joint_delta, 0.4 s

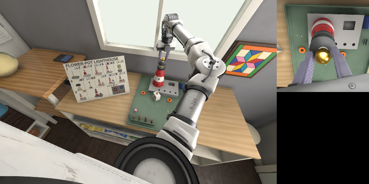R joints 23 101 -89 57 -82 96 15, 894 67 282, 1 -1 -100, 34 -94 1, 34. Torso joints 671. Base. Camera 242 25 697, 60 20 -78, 32 -95 0

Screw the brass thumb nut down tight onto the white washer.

R497493512496488508008500
